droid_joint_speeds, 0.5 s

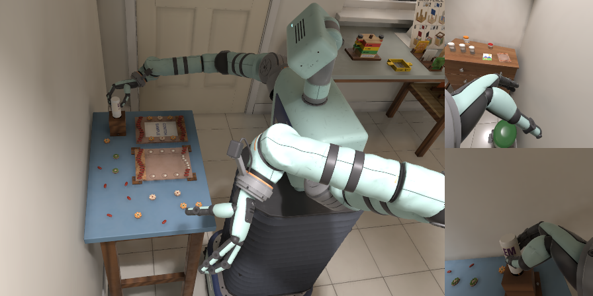R joints 28 61 -19 70 138 -41 6, 598 -389 120, 25 82 -51, 97 -25 6, 25, tips 14 21 104, 17 60 105, 4 57 106. L joints 40 139 -8 127 -116 88 -40, 425 411 479, 83 -2 -55, 16 -95 28, 81, tips 13 10 103, 18 -89 104, 3 -89 105. Torso joints 216. Base. Camera 512 722 1023, -22 -67 -71, -98 17 13

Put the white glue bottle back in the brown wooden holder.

[-0.01, -0.03, 0.03, -0.02, -0.01, 0.00, -0.06, 0.88, 0.000, 0.000, 0.000, 0.000, 0.000, 0.000, 0.000, 0.000, 0.000, 0.00, 0.00, 0.00, 0.00, 0.00, 0.00, 0.00, 0.00, 0.000, 0.000, 0.000, 0.000, 0.000, 0.000, 0.000, 0.000, 0.000, 0.000, 0.000, 0.000, 0.000]
